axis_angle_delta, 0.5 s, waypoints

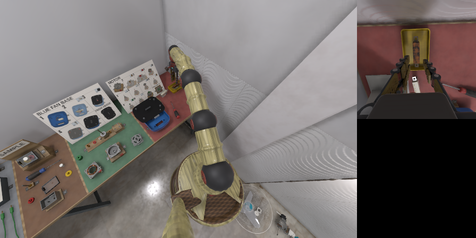R 879 -80 911, 0 0 -100, -92 -39 0, 36. Camera 47 168 1705, 47 -16 -87, -32 -95 0

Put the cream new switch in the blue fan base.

position: -4.1 10.5 1.3; rotation: 0.00 0.03 1.00 7.0
